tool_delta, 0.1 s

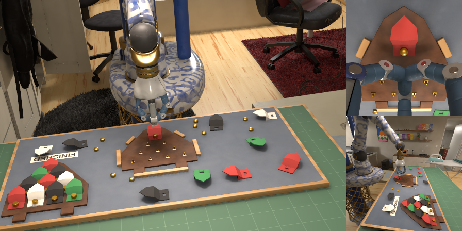R -104 634 1103, 1 100 0, 92 0 -39, 0, tips 0 -5 131, 5 4 131, -6 4 131. Base. Camera 707, -4 49 87, 100 8 0

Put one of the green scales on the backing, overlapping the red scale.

R499501498500500500500t500505495i490494492m511495492 B500500500
